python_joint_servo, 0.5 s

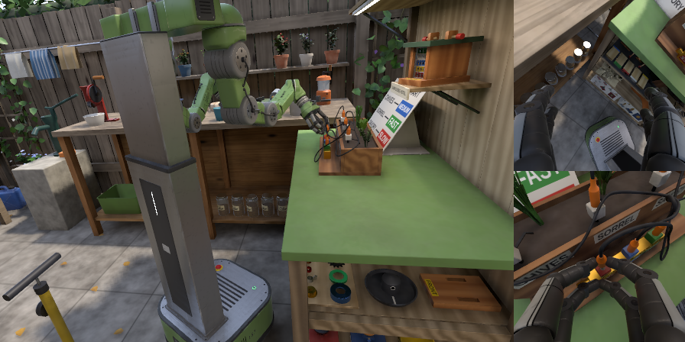R joints -10 12 49 47 12 -144 -123, 570 -282 93, -3 -67 -74, -100 8 -4, 8, tips 18 -8 146, 18 16 147, -18 5 145, -18 -6 145. L joints 21 -1 44 85 94 -144 127, 551 223 127, 37 -47 -80, -39 -86 32, 126, tips 18 74 147, 18 -74 147, -18 -74 147, -18 74 147. Torso joints 709. Base. Camera -602 -886 451, 69 61 -38, 63 -77 -9
right.servo_j([-0.168, 0.212, 0.852, 0.820, 0.215, -2.517, -2.149])
right.gripper.move(0.008)
right.move_thumb(0.018, -0.008, 0.146)
right.move_index(0.018, 0.016, 0.147)
right.move_middle(-0.018, 0.005, 0.145)
right.move_ring(-0.018, -0.006, 0.145)
left.servo_j([0.362, -0.014, 0.770, 1.483, 1.644, -2.510, 2.208])
left.gripper.move(0.126)
left.move_thumb(0.018, 0.074, 0.147)
left.move_index(0.018, -0.074, 0.147)
left.move_middle(-0.018, -0.074, 0.147)
left.move_ring(-0.018, 0.074, 0.147)
torso.move(0.709)
base.move(0.000, 0.000, 0.000)

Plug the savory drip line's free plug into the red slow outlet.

right.servo_j([-0.173, 0.219, 0.837, 0.809, 0.203, -2.505, -2.140])
right.gripper.move(0.000)
right.move_thumb(0.018, 0.006, 0.139)
right.move_index(0.017, -0.008, 0.136)
right.move_middle(-0.018, -0.014, 0.135)
right.move_ring(-0.018, 0.012, 0.135)
